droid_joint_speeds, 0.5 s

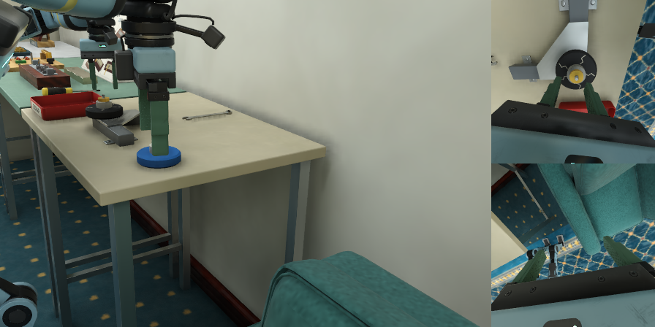R joints 21 117 21 118 118 -87 35, 393 -392 186, 0 0 -100, 0 -100 0, 110. L joints 132 72 -85 133 -77 99 153, 364 306 120, 0 1 -100, -100 -1 0, 44. Torso joints 364. Base. Camera 304 -1033 380, 31 88 -35, 95 -32 3

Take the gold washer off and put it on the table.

[0.00, 0.00, 0.00, 0.00, 0.00, 0.00, 0.00, 0.00, -0.03, -0.01, -0.01, 0.05, -0.03, -0.03, 0.05, 0.60, 0.000, 0.000, 0.000, 0.000]
